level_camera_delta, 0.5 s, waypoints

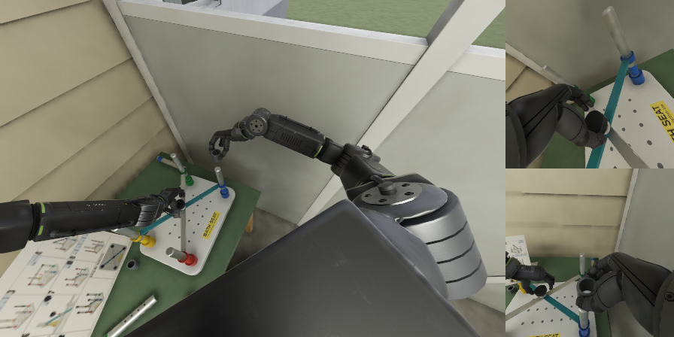R -132 470 386, -43 78 -45, -72 0 69, 27, tips 13 17 104, 20 55 105, 5 57 105, -8 36 47, -18 35 43. L -294 638 272, 2 100 2, -2 2 -100, 49, tips 12 -8 105, 20 -70 105, 6 -70 105, -8 -34 55, -18 -33 50. Base. Camera 833, 0 82 57, 100 0 0

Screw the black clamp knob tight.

R499500500500500500485t502514497i499494498m500493497r500500500l501499501 L497502494498392501491t500496500i500505500m500505500r500500500l500500499 B500500500
